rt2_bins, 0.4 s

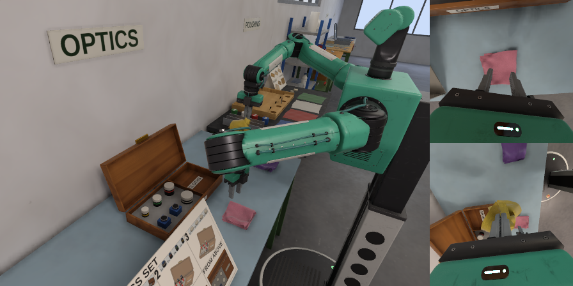R 517 -46 351, 2 1 -100, -100 -3 -2, 2. L 442 207 110, -1 0 -100, -26 -97 1, 39. Base. Camera 154 1040 829, 38 -79 -48, -88 -46 6

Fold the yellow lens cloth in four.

0 129 128 128 128 128 128 253 129 128 128 128 127 128 165 128 128 128
